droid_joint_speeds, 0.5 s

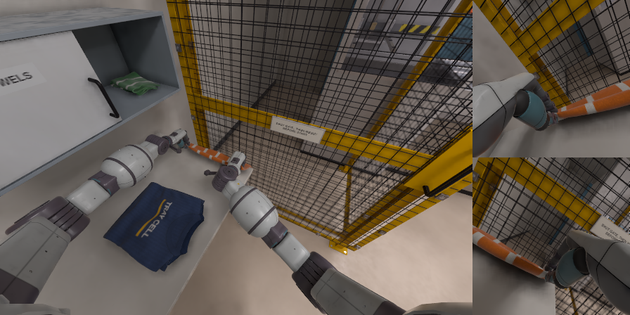R joints 29 7 -42 90 -42 -75 70, 729 -20 68, 44 -20 -88, 79 -37 48, 0, tips 21 44 154, 30 63 155, 6 63 155. L joints 52 38 -51 65 46 -21 11, 899 307 70, 37 -10 -92, -89 22 -39, 0, tips 22 -45 154, 30 -63 155, 5 -61 153. Torso joints 562. Base. Head 0 46. Camera 118 0 763, 69 0 -72, 0 -100 0

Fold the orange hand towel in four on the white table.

[-0.06, -0.02, -0.02, 0.05, -0.04, -0.04, 0.00, 1.00, 0.000, 0.000, 0.000, 0.000, 0.000, 0.000, 0.000, 0.000, 0.000, -0.05, 0.10, -0.04, 0.10, 0.10, 0.05, -0.06, 1.00, 0.000, 0.000, 0.000, 0.000, 0.000, 0.000, 0.000, 0.000, 0.000, 0.000, 0.000, 0.000, 0.000, 0.00, 0.00]
